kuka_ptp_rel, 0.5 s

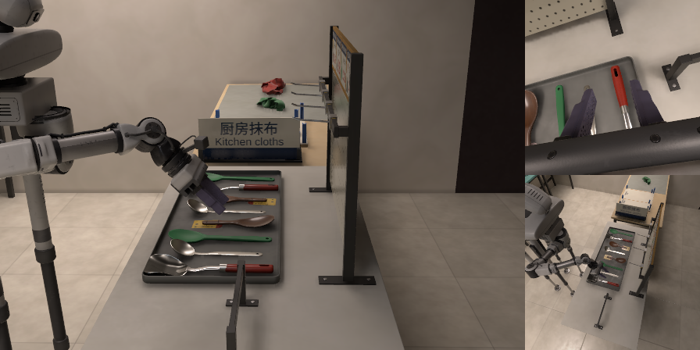R joints 97 102 -79 133 76 -57 -131, 693 -168 180, 69 -1 -72, -4 -100 -2, 44. Torso joints 620. Base. Camera 841 -1394 686, -4 94 -34, 100 4 -1

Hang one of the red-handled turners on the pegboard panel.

PTP_REL {A1 0.78, A2 0.05, A3 -0.81, A4 0.74, A5 5.26, A6 -4.14, A7 -5.24}
